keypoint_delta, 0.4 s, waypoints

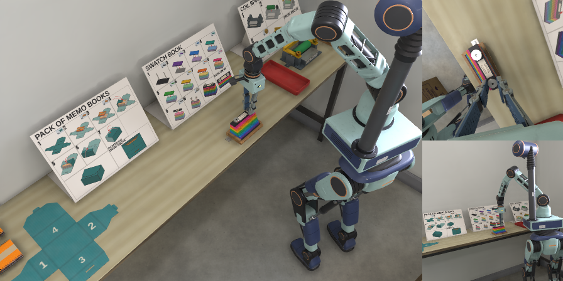R 150 1194 1211, -1 100 -1, -56 0 83, 24. Base. Camera 1292, -1 76 65, 100 1 0

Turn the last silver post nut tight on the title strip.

R501503499490499508510499492 B500500500
